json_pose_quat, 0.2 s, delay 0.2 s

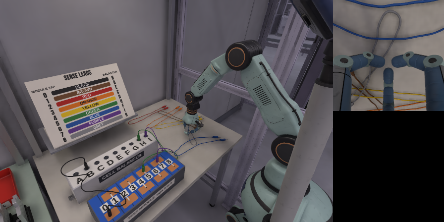R 469 -34 39, 1 0 -100, 67 75 1, 14, tips 0 -15 133, 13 7 133, -13 7 133. Base. Camera -48 664 742, 60 -59 -54, -68 -73 3
{"arm": {"position": [0.469, -0.034, 0.039], "rotation": [0.005, 0.357, 0.934, 0.002], "gripper": 0.014, "thumb": [0.000, -0.015, 0.133], "index": [0.013, 0.007, 0.133], "middle": [-0.013, 0.007, 0.133]}, "base": [0.000, 0.000, 0.000]}

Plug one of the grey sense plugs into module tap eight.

{"arm": {"position": [0.468, -0.034, 0.036]}}
